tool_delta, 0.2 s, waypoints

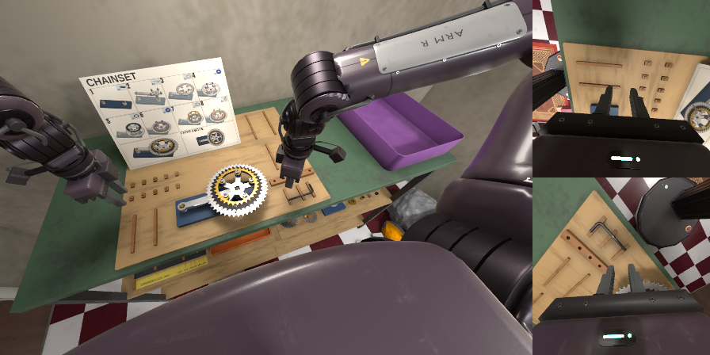R 70 421 281, -1 100 0, -30 0 -95, 24. L -388 419 226, 0 100 0, -33 0 94, 30. Base. Camera 1389, 0 83 56, 100 0 0

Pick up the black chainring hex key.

R522495520500501452500 L500500500 B500500500
